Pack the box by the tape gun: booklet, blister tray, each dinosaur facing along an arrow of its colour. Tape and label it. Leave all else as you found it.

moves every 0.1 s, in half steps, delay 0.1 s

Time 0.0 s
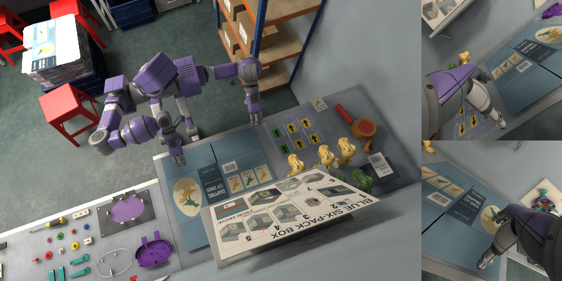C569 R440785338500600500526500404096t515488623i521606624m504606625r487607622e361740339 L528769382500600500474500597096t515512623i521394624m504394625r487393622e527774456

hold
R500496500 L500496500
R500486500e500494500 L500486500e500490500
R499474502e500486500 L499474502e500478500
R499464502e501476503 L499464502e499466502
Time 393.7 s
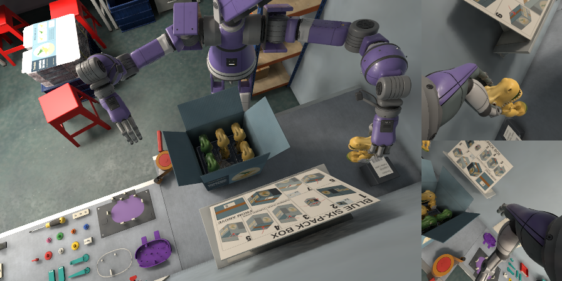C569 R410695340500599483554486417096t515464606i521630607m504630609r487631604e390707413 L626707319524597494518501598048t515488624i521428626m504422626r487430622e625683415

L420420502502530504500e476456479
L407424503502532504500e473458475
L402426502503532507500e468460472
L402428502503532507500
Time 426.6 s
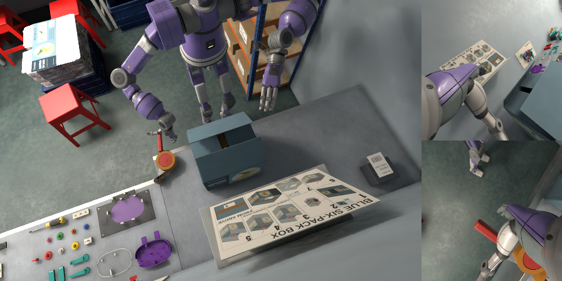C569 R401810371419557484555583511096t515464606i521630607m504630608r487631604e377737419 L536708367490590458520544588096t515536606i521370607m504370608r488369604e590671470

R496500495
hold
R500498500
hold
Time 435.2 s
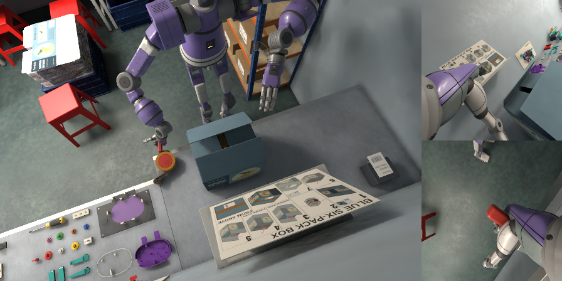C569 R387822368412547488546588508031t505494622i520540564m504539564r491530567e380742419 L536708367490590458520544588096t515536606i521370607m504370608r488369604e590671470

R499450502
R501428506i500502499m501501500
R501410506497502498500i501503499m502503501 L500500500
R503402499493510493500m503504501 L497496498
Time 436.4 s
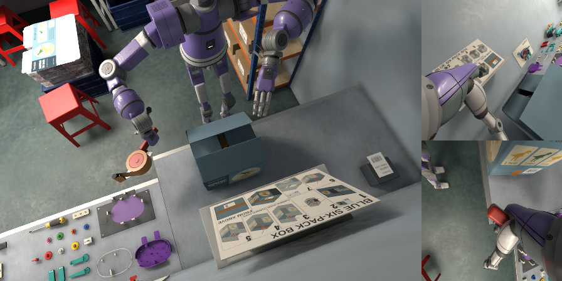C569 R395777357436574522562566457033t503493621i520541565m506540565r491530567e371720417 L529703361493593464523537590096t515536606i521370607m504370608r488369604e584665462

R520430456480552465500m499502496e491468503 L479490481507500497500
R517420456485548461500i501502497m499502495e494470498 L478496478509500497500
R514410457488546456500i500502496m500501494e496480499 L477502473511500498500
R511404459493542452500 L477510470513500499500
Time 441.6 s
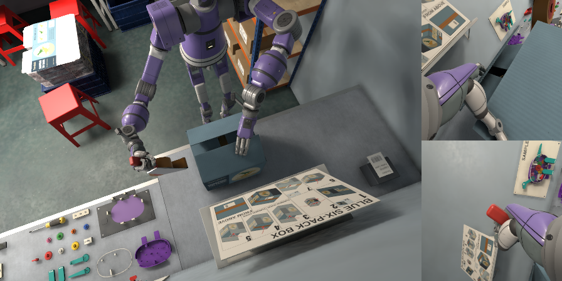C569 R429713307586456475481518403000t501549612i521542564m505541564r489536560e398753413 L516753345500600500524500597096t515537606i521369605m504370608r488369604e560683430

R522514507 L502548501i500502503
R523510506 L501540503i500503503e503534495
R524508507 L501534503t500499501e505534496
R523502506 L502526501503500499500
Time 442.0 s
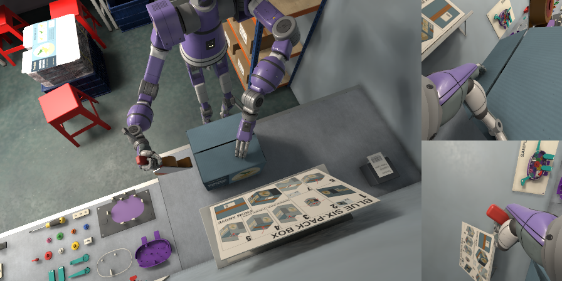C569 R434717308586456475481518403000t501549612i521542564m505541564r489536560e400756415 L515761345500600499525501597096t514537605i521369607m504369607r488369604e560688429

R520500506 L502518501t501499501i500502501
R517498504501500498500 Lm500502502
R511498502503500495500 Lt501499502
R504496501504500493500 Lt502499502
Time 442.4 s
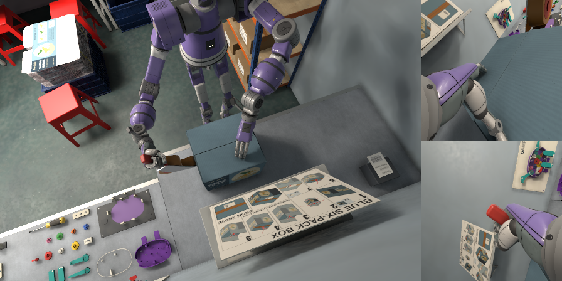C569 R438717309586455475481518403000t501549612i521542564m505541564r489536560e401757416 L515763345500600499525501597096t514537605i521371607m504368607r488369604e561691429

R501496498504500491500
R501496498504500491500 Lm501503502
R503496499504500491500
R504496498
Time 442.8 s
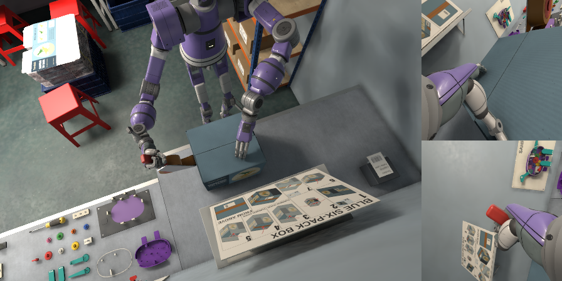C569 R437716309585453475482519404000t501549612i521542564m505541564r489536559e401758417 L515763345500600499525501597096t514537606i521371608m504369607r488369604e561691429

Li499500500
Lm500504503
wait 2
R507490500 Lt502499500
R509480501504502493500 Li500500499
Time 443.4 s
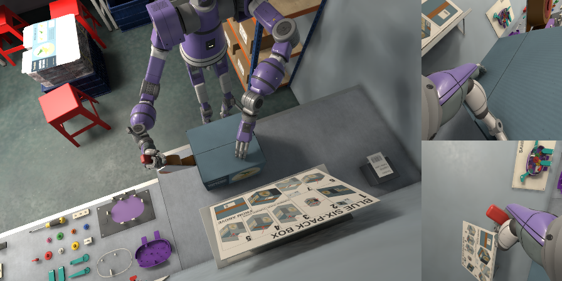C569 R437716309585453475482519404000t501549612i521542564m505541564r489536559e402758416 L516763345500600499525501597096t515536606i521371607m504369607r488369604e561691429

R513470502503500495500 Lm500505503
R517462504502500497500e473482497
R519456503501502498500e467476495 Li500499500
R524456507502502501500e467470495 Lt502498502
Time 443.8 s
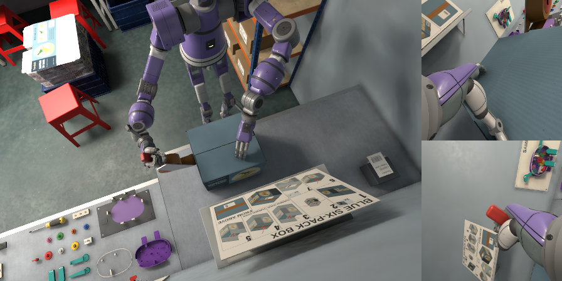C569 R439711310586455475482518403000t501549612i521542564m505541564r489536559e398755415 L516763345500600499525501597096t515537605i521371607m504369608r488369604e561691429

R540456512499500509500e461462493
R558458517496500517500e452446489 Lm500505503
R576466519493502524500e445430485
R586468526493500529500
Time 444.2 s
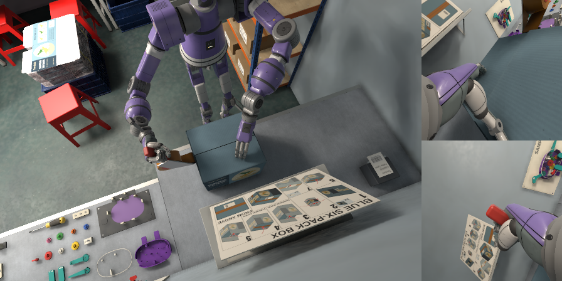C569 R447703312591466477480512403000t501549612i521542564m505541564r489536559e390746413 L516763345500600499525501597096t515537605i521370607m504369608r488369604e561691429

R595478530491500532500
R598486529489500534500 Lt502497502m500505504
R601494529491502535500
R601498529491502532500
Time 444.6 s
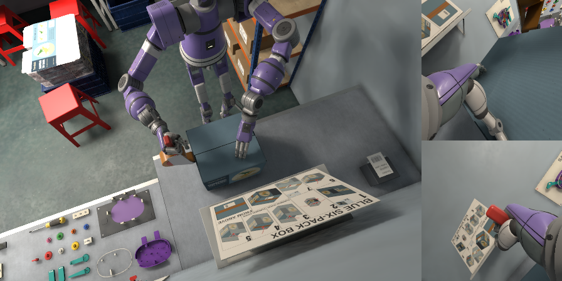C569 R466699319598493480479495402000t501549612i521542565m505541564r489536559e387737408 L516763345500600499525501597096t515537606i521370607m504369608r488369604e561691429

R595506527492502531500
R586510526492502526500
R578512523494500520500 Lt503498503m500506503
R575516521497500515500
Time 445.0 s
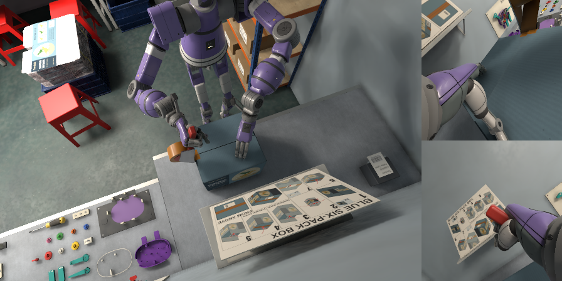C569 R485702325596519478482481404000t501549612i521542565m505541565r489536559e398740401 L516763345500600499525501597096t515536606i521370607m504369608r488369604e561691429

R570514521499502509500 Lt502498502
R559516516499502504500 Lt500499500
R543512512 Lt499500500
R531510508
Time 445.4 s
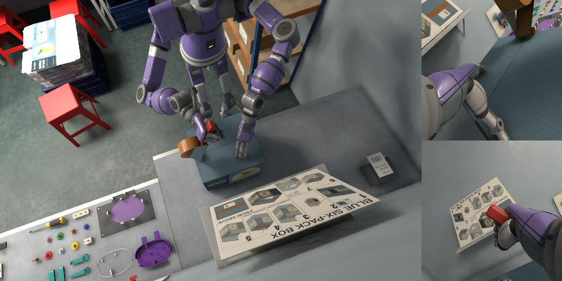C569 R499704329593530477485475404000t502550612i521542565m505541565r489536560e408742397 L516763345500600499525501597096t517535607i521370607m504369608r488369604e561691429

R519508503502500497500 Lt499500500
R510508499 Lt499500500
hold
Lt499500500
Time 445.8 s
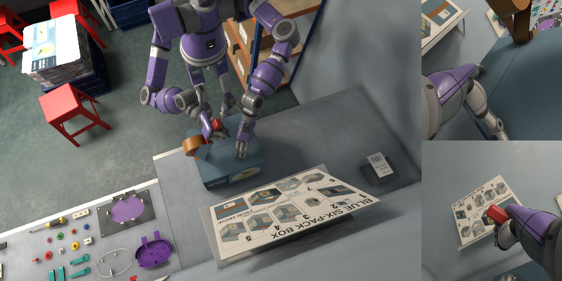C569 R503705331592531477485474405000t502550612i521542565m505541565r489536560e411743396 L516763345500600499525501597096t516536606i521370607m504369608r488369604e561691429

Lt499500500
hold
Lt499497503i500503503m500506504r500503503
R506508499 L503496502t499492507i500509507m500510507r500509507
R512510501501500498500 L502484504t500488510i500513510m500513510r500512510
R518512502 L507470507498504503500i500512510m500513510r500512509
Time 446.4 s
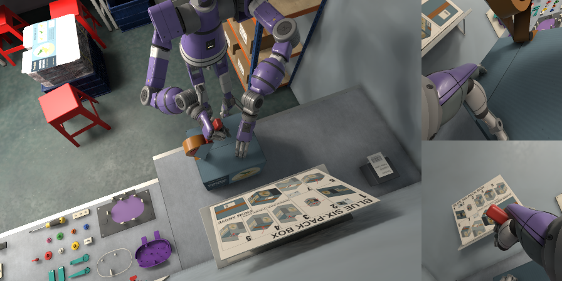C569 R504705331592531477485474405000t502550612i521542565m505541565r489536560e412743396 L516762345500600499525501597096t515532610i521376612m504373612r488375609e561691429

R519512503501500498500 L513462516493512507500t500492506i500511508m500512509r500511508
R517512504501500498500 L529466532483524518500t500495503i500513508m500512508r500512507
L538476544473536525500t500496502i500509504m500506503r500505503
R506508499 L543486551471540529500t500496502i500506503m500506503r500505503
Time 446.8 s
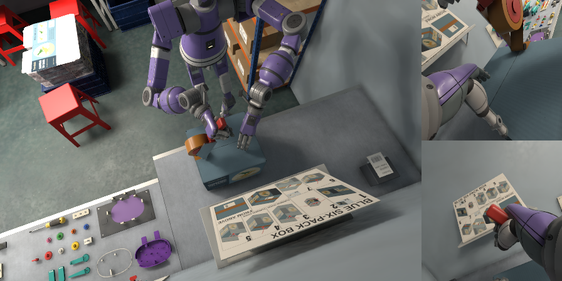C569 R507706332591534477486473405000t502550612i521542565m505541565r489536560e414743396 L519755350490599491537512592096t515522618i521391622m504389624r488389619e570689435

L541490547471540529500t500495503r500503502e579604584
L536500543469540528500i500499500m500501500e555644583
L530514542468540529500t500487503i500509503m500506501
L525526541467544531500t500497501i500501500m500501500
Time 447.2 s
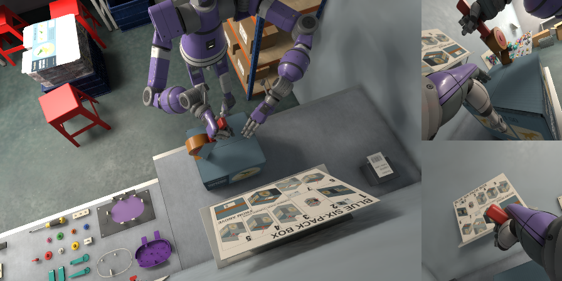C569 R507706332591534477486473405000t502550612i521542565m505541565r489536560e414743396 L526753360466591476556541572096t515516621i521394624m504393625r488393622e587710453

L517538540465548534500t500493502i500503501m500501500
L505550539461550537500t500503500i501495498m500498500
L498552532465544534500t500501500
L488546521472534527500e439562476
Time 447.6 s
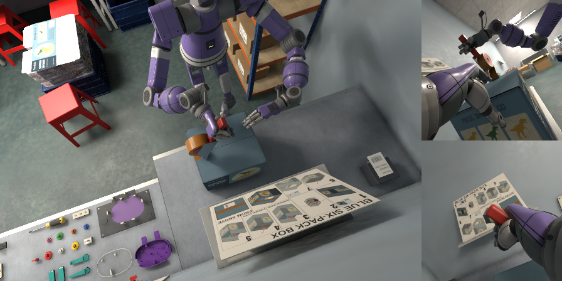C569 R507706332591534477486473405000t502550612i521542565m505541565r489536560e414743396 L528761368436571471562570535096t515511623i521398626m504394625r488393622e582737461

L478536507486518514500i500496499e451536477
R501508498 L471534497e466520482
R507510500502500497500 L469528492500502500500e477512484
R518512502501500498500 L474526492
